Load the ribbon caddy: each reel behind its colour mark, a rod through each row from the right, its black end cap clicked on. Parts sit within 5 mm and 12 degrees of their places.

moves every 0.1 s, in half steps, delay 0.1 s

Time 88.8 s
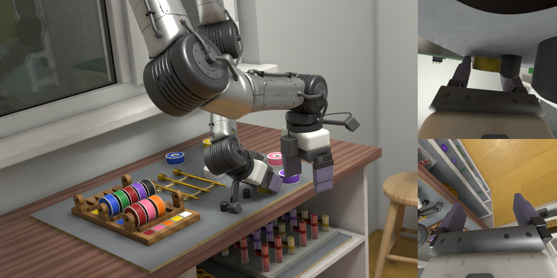C518 R536623542500600500543500410094e484551484 L521651611554564554429500571060e499567647

hold
hold
hold
hold
hold
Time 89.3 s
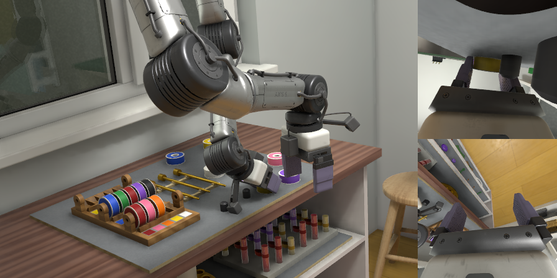C518 R536623542500600500543500410094e484551484 L521651611554564554429500571052e499567647

L501496498
L501482498500500500495
L498466499497500501500
L488446496493500505500
L475436492489500512500
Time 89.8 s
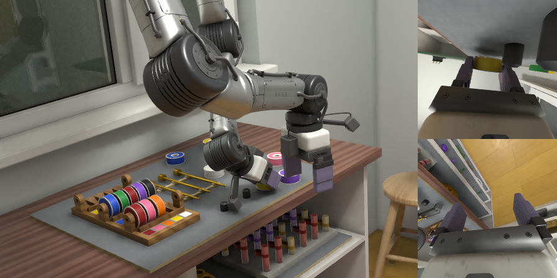C518 R536623542500600500543500410094e484551484 L522649611554565554430500571052e500566650

L461452484484500519500
L452476480477500524500e495496536
L447490477473500527500
L449492476475500528500
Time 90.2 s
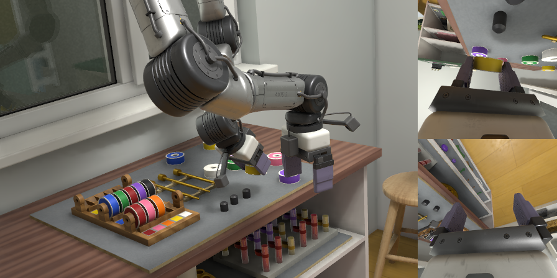C518 R536623542500600500543500410094e484551484 L514638608545577545430500571052e500565660

L449494476475500528500
L449494476473500527500
L450494479473500527500
L450494479475500528500
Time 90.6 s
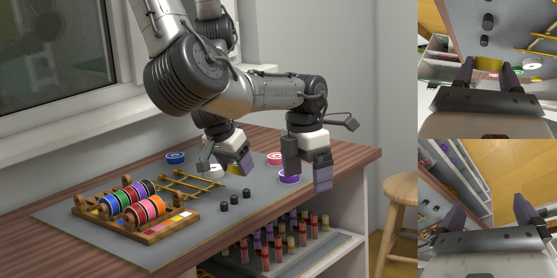C518 R536623542500600500543500410094e484551484 L503636603528592528430500571052e497565666

L451494477475500528500
L449492476473500527500
L448492478473500527500
L450490479475500528500
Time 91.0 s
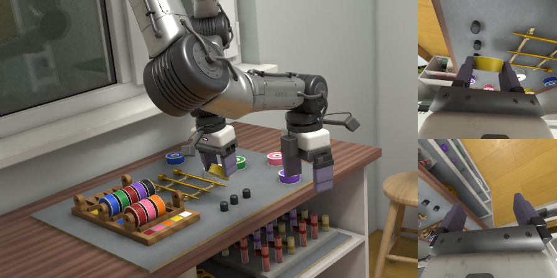C518 R536623542500600500543500410094e484551484 L492634598509599509430500571052e494563671

L451490477475500528500
L449490476473500527500
L449490476473498527500
L449492476475500528500
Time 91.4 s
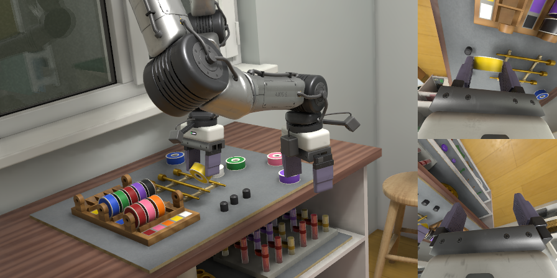C518 R536623542500600500543500410094e484551484 L481632593489599489430500571052e492562675

L449492476475500528500
L448492474473500527500
L449492472473500527500
L452496471475500528500
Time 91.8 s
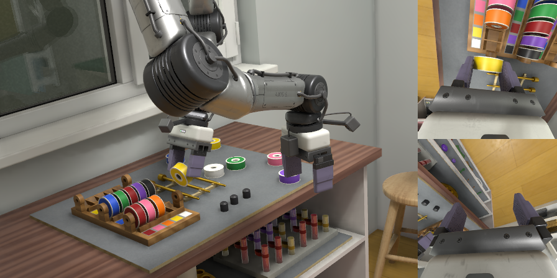C518 R536623542500600500543500410094e484551484 L472631588473592473429500571052e491561678

L456510471477500524500
L464528475481500520500
L479538485490500511500
L493540492495500504500
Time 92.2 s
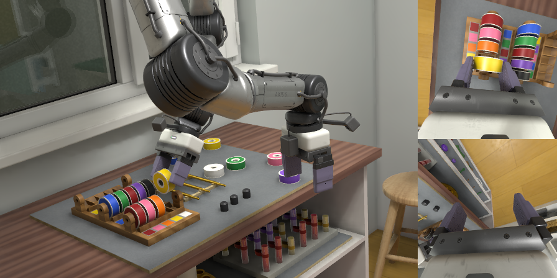C518 R536623542500600500543500410094e484551484 L462632582457579457429500571052e492562675

L497532496
L498522499
hold
hold
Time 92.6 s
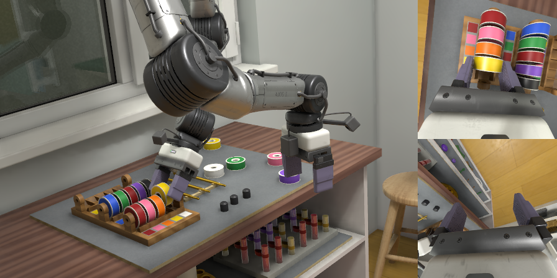C518 R536623542500600500543500410094e484551484 L460640580454576454429500571052e492564671

hold
L500508500
L500514500
L500516500
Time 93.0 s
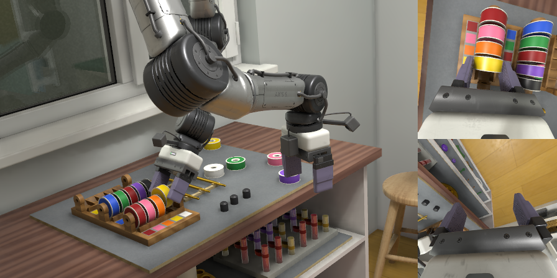C518 R536623542500600500543500410094e484551484 L460641580454576454429500571052e492564670

L500514500
L500512500
L501510498
hold
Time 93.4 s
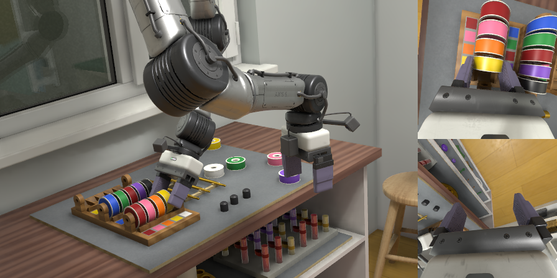C518 R536623542500600500543500410094e484551484 L460644580454576454429500571052e492564669

hold
hold
L500500500500500500510
L500500500500500500508
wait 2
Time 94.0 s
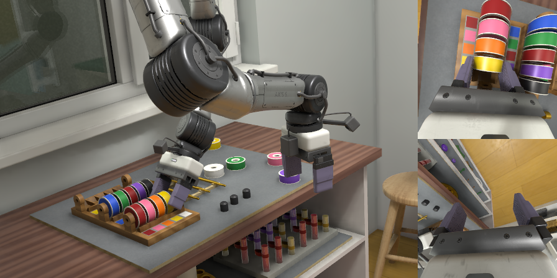C518 R536623542500600500543500410094e484551484 L460645580454576455429500571052e493564668

hold
hold
L503490504
L505474507
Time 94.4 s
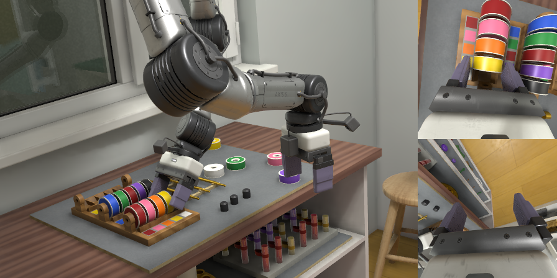C518 R536623542500600500543500410094e484551484 L460644580454576454429500571062e493564668

L514462516505500494500
L524456528514500487500
L529460540519500480500
L533476546524500474500
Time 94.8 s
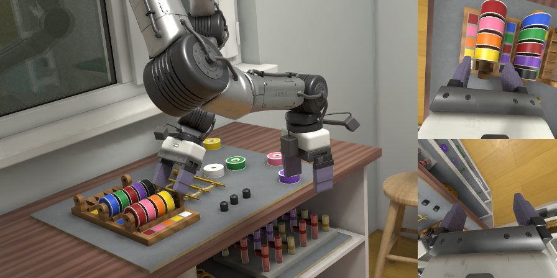C518 R536623542500600500543500410094e484551484 L464636584459582460429500571060e492562674

L531490549527500473500
L531496549527500473500
L529498553528500472500
L526500554528500472500
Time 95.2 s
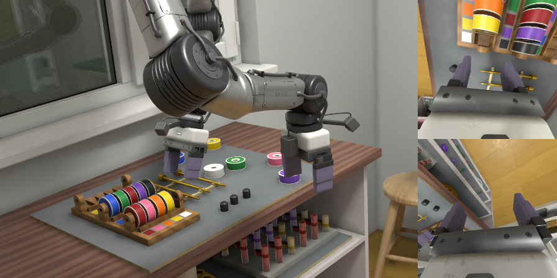C518 R536623542500600500543500410094e484551484 L470634595477594477429500571060e489560681

L522500554528500472500
L524500555526500471500
L521502556528500472500
L521502556528500472500
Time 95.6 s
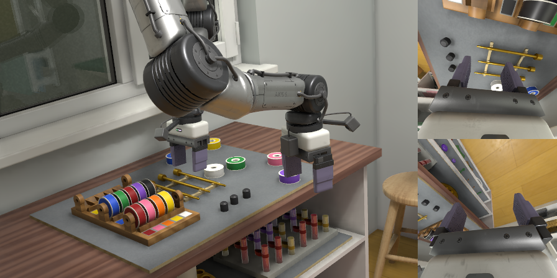C518 R536623542500600500543500410094e484551484 L475633607497600497429500571060e486559684

L520502553527500473500
L519502555527500473500
L521502556528500472500
L521500556528502472500
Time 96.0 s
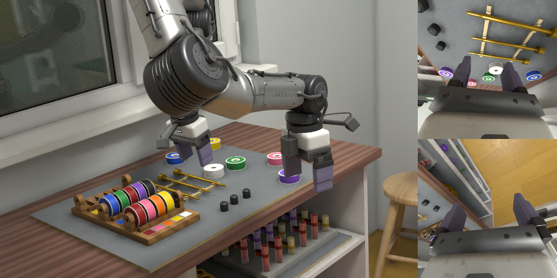C518 R536623542500600500543500410094e484551484 L480634619517597517429500571060e484558685

L521498556528500472500
L519500555527500473500
L519500555527500473500
L519498555528500472500
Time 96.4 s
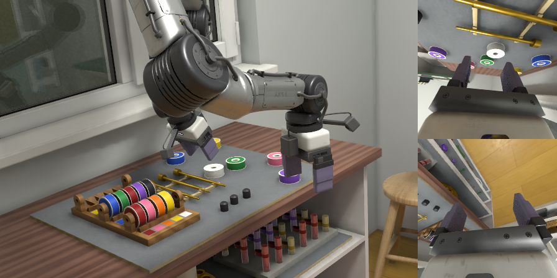C518 R536623542500600500543500410094e484551484 L484634631536586536429500571060e482558686

L519500555525500472500
L519504550524500474500
L515514541522500480500
L509528527514500487500
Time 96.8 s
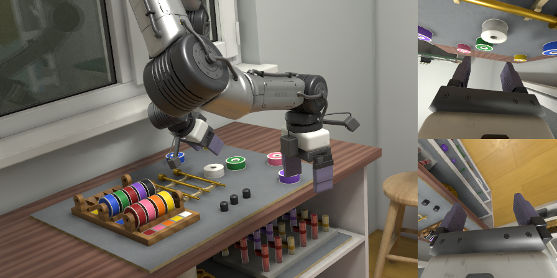C518 R536623542500600500543500410094e484551484 L488634642551569551429500571060e481558686

L505532516506500492500
L504526506
L500516500
hold
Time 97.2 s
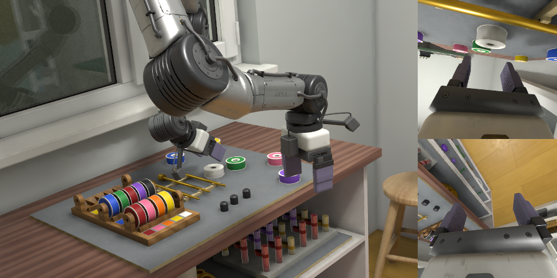C518 R536623542500600500543500410094e484551484 L489640645555564554429500571060e480559682

hold
hold
L501516498
L499534497
L499542497
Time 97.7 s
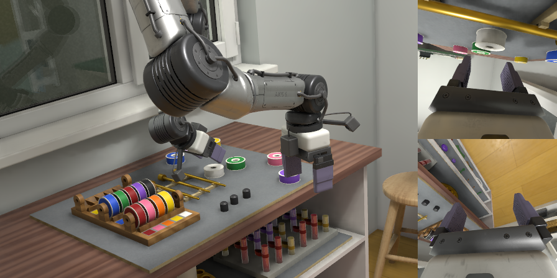C518 R536623542500600500543500410094e484551484 L489642645554564554429500571060e479560681

L500540500
L500530500
L500518500
L498510499
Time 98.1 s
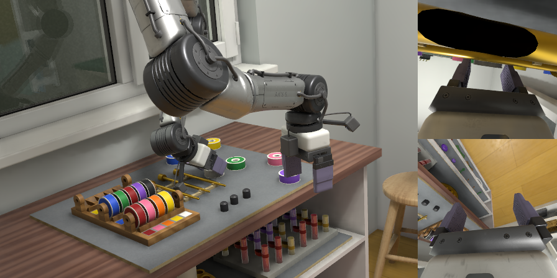C518 R536623542500600500543500410094e484551484 L489650645555564554429500571060e479562675

hold
hold
L500498500500500500488
hold
hold
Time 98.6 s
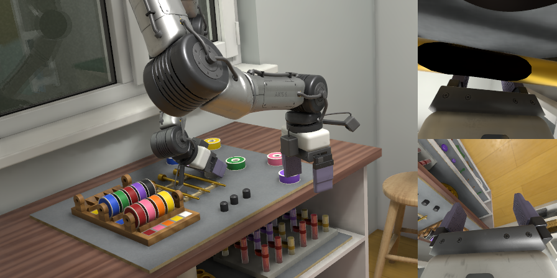C518 R536623542500600500543500410094e484551484 L489651645554564554429500571060e478562674

hold
hold
hold
L500498500500500500495
L500482500
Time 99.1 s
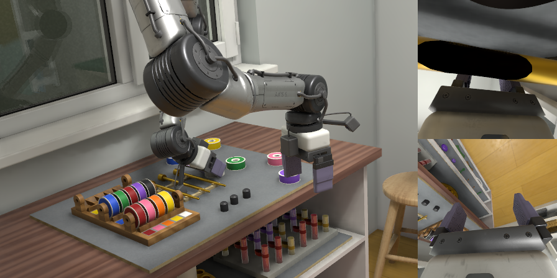C518 R536623542500600500543500410094e484551484 L489651645554564554429500571052e478562674

L499464497499500502500
L495446488494500508500e514486539
L490438475488500514500
L487452460481500520500
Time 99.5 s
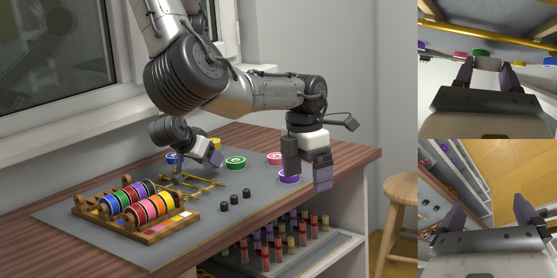C518 R536623542500600500543500410094e484551484 L488642643552568552429500571052e480560680

L481476450477500524500
L480490447473500527500
L480494447473500527500
L479494449473500527500
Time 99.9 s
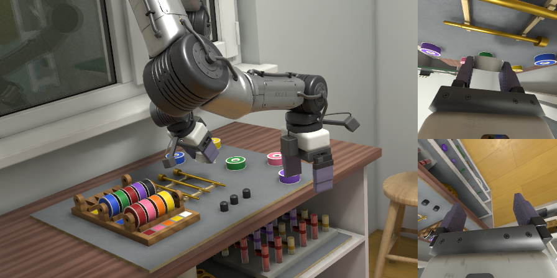C518 R536623542500600500543500410094e484551484 L484637633538584538429500571052e481558684

L479494449472500528500
L479494449472500528500
L481494450473500527500
L479494449473500527500
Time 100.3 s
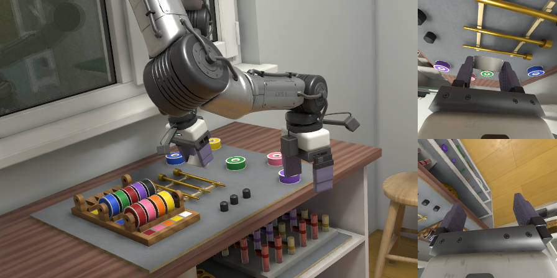C518 R536623542500600500543500410094e484551484 L480636622520596520429500571052e482558686

L479492449473500527500
L478492451472500528500
L479492449474500529500
L479490449475500528500
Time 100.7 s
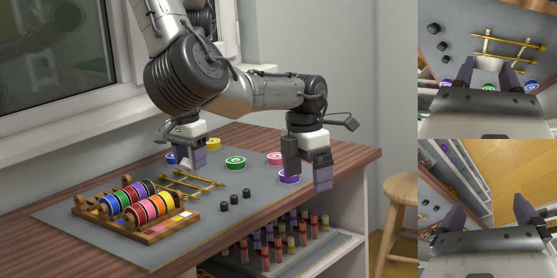C518 R536623542500600500543500410094e484551484 L475634611500600500429500571052e484558686

L480490447473500527500
L477490448472500528500
L479492449472500528500
L479494449473500527500
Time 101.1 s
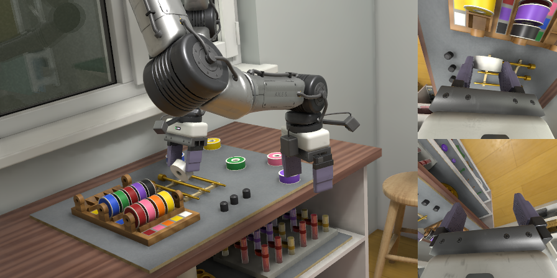C518 R536623542500600500543500410094e484551484 L471632599480596480429500571052e487558685

L478496451473500527500
L479498453476500526500
L482502460478500525500
L486504470481500520500
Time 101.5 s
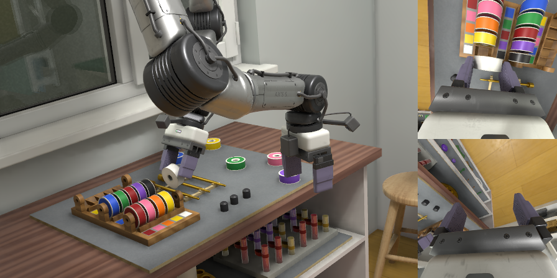C518 R536623542500600500543500410094e484551484 L466631589462585463429500571052e491560681

L490506479486500513500
L495506488491500509500
L497504492
L499502497499500502500
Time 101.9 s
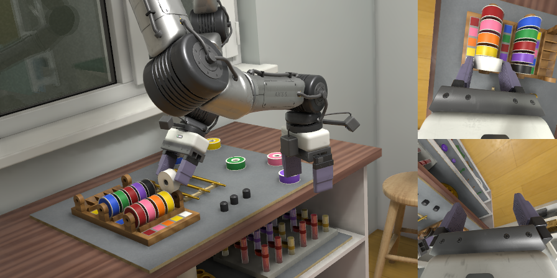C518 R536623542500600500543500410094e484551484 L465633585455577455429500571052e495561678

L498500499
hold
hold
L500514500
L500528500
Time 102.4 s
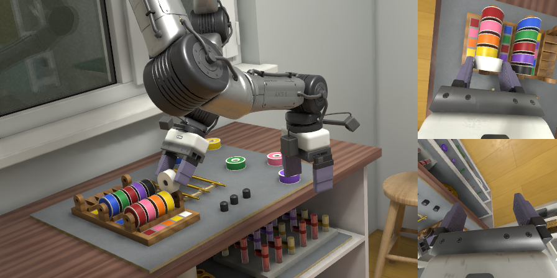C518 R536623542500600500543500410094e484551484 L464633584455577455429500571052e495561678

L502534501
L504534502
L501528503
L500522500
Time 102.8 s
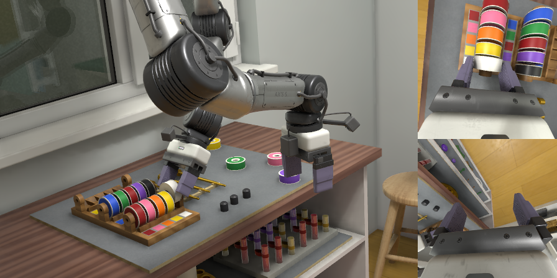C518 R536623542500600500543500410094e484551484 L465640585455577455429500571052e495562675

L500518500
L500514500
L500508500
hold
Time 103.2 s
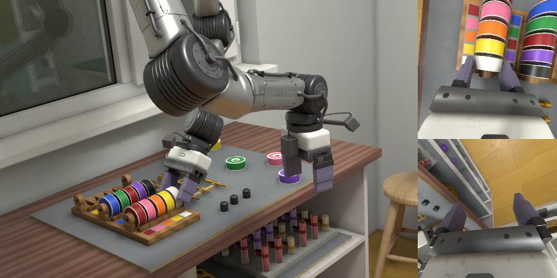C518 R536623542500600500543500410094e484551484 L465644585455577455429500571052e496563673

hold
hold
L499500502500500500510
L499500502500500500508
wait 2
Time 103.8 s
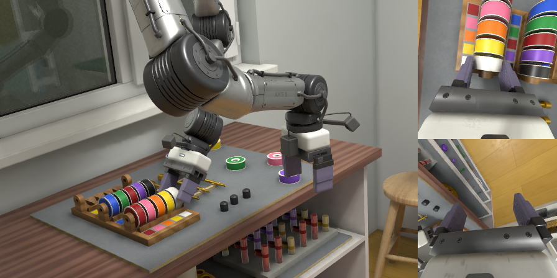C518 R536623542500600500543500410094e484551484 L465644585455577455429500571056e496563673

hold
hold
L504492502
L506476505
L514460516502500496500
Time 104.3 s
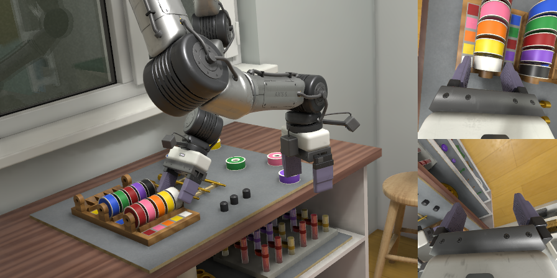C518 R536623542500600500543500410094e484551484 L465643585455577455429500571060e496563673

L524448532508500493500
L530454556516498486500
L532472575523496481500
L527488588527496478500
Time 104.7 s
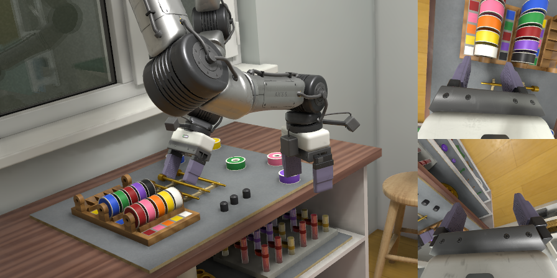C518 R536623542500600500543500410094e484551484 L469634592459582460429499570060e496559683

L524498593528498476500
L519502595528498476500
L517504594528496476500
L516504596528496476500
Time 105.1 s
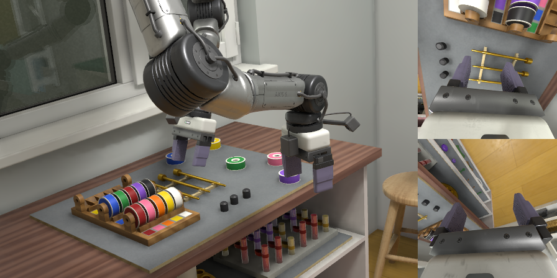C518 R536623542500600500543500410094e484551484 L474632611475594477427497568060e493553695

L516506596528498476500
L515504593528498476500
L516504591529496474500
L516504591529496474500
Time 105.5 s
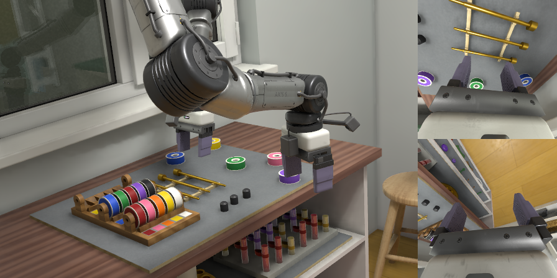C518 R536623542500600500543500410094e484551484 L478633632492600497425496566060e489546704

L516502591528498476500
L516502591528498476500
L515502593528496476500
L515500593528496476500
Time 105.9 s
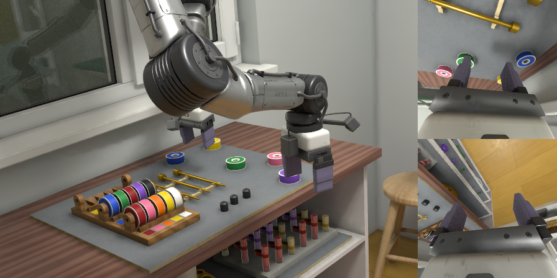C518 R536623542500600500543500410094e484551484 L481634651510598518423496563060e486541709

L515500593528498476500
L515500593529498474500
L515500593529496474500
L515498593528496476500
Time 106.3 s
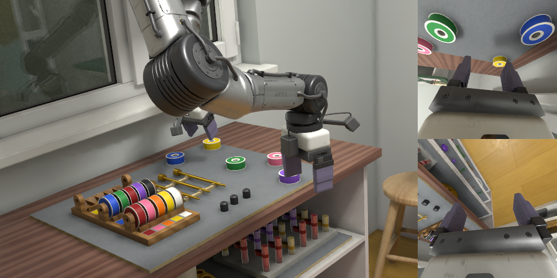C518 R536623542500600500543500410094e484551484 L484634672526589538421498561060e483537713

L516498596528496476500
L513500592527498478500
L513506585526498480500e498502499
L510516564519498485500
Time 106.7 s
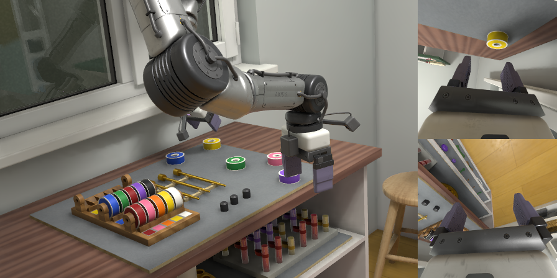C518 R536623542500600500543500410094e484551484 L487634692539573555419499559060e481535715

L506528537510498489500
L502532514505498496500
L499526502
L500514500
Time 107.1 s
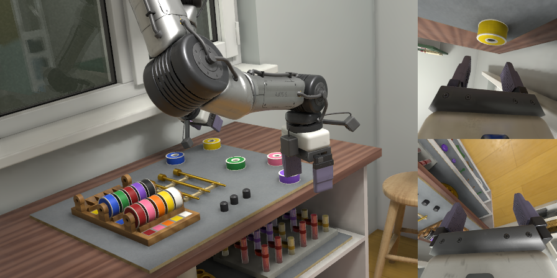C518 R536623542500600500543500410094e484551484 L488639701544564563418500557060e480539712

hold
L500502500
hold
hold
L500516500
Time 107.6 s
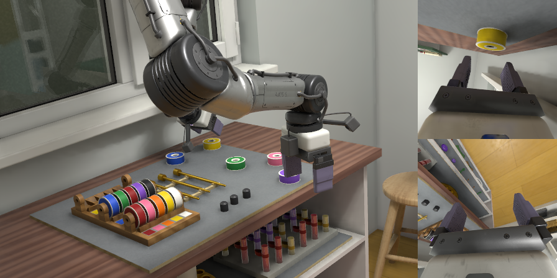C518 R536623542500600500543500410094e484551484 L488641701544564563418500557060e480540711

L499532502
L500540500
L500540500
L501532498
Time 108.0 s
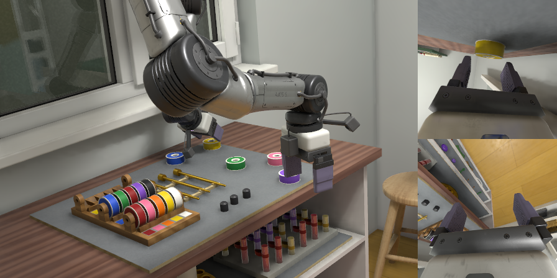C518 R536623542500600500543500410094e484551484 L488645702544564563418500557060e479543707

L498520499
L500508500
hold
hold
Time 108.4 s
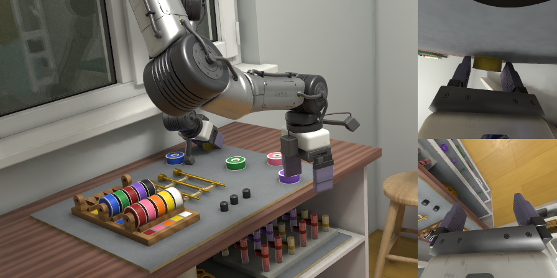C518 R536623542500600500543500410094e484551484 L488651701544564563418500557060e479546703

L500500500500500500488
hold
hold
hold
hold
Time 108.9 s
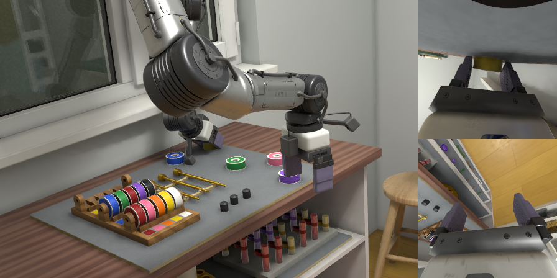C518 R536623542500600500543500410094e484551484 L488651701544564563418500557054e479546703

hold
L500498500
L500484500500500500494
L498464499499500502500
L490444488495502504500
